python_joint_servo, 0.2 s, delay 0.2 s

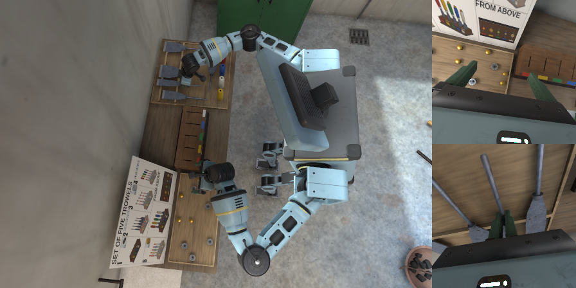R joints 103 39 -87 73 74 -71 35, 652 -297 35, 25 0 -97, -1 100 0, 7. L joints 114 57 -82 126 -114 85 69, 506 236 187, 49 -1 -87, -1 -100 1, 110. Torso joints 421. Base. Camera 425 428 1282, 1 -31 -95, -99 -11 2
right.servo_j([1.804, 0.689, -1.525, 1.271, 1.299, -1.234, 0.608])
right.gripper.move(0.007)
left.servo_j([1.982, 0.987, -1.427, 2.198, -1.992, 1.483, 1.204])
left.gripper.move(0.110)
torso.move(0.421)
base.move(0.000, 0.000, 0.000)

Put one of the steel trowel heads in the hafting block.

right.servo_j([1.856, 0.616, -1.435, 1.225, 1.460, -1.410, 0.739])
right.gripper.move(0.000)
left.servo_j([1.982, 0.986, -1.427, 2.198, -1.993, 1.484, 1.205])
